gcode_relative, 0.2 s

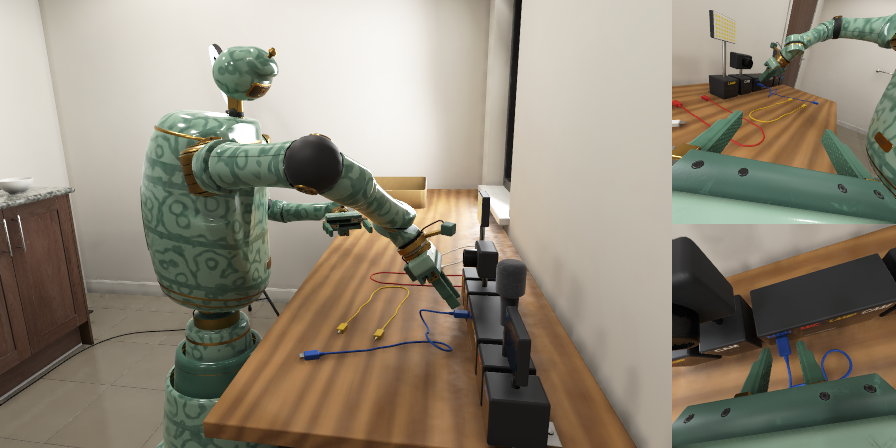R 586 -280 78, 58 -13 -80, -22 -97 0, 35. L 380 154 116, 22 -97 -7, -98 -22 0, 110. Base. Camera 363 -1189 468, -2 97 -24, 100 1 -3

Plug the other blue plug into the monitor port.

T1 G91 G1 X-20.3 Y-2.3 Z17.3 A0.4 B1.4 C-6.8 S68.0
